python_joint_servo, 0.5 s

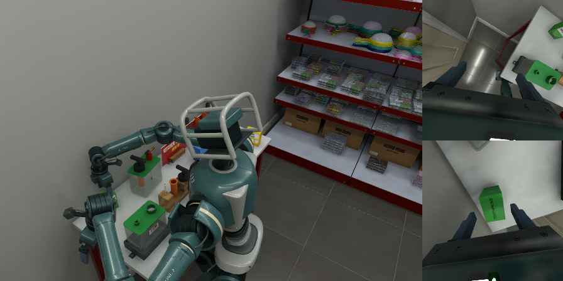R joints 95 -3 -109 44 -73 80 -19, 581 9 123, 1 1 -100, -90 43 0, 76. L joints 153 87 -117 127 -75 106 -137, 324 361 323, 26 0 -97, 1 -100 0, 110. Torso joints 402. Base. Camera -184 790 1170, 25 -76 -60, -94 -33 3
right.servo_j([1.652, -0.061, -1.899, 0.773, -1.272, 1.391, -0.332])
right.gripper.move(0.076)
left.servo_j([2.672, 1.522, -2.036, 2.225, -1.309, 1.846, -2.399])
left.gripper.move(0.110)
torso.move(0.402)
base.move(0.000, 0.000, 0.000)

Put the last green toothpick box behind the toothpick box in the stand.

right.servo_j([1.626, -0.072, -1.907, 0.754, -1.278, 1.380, -0.329])
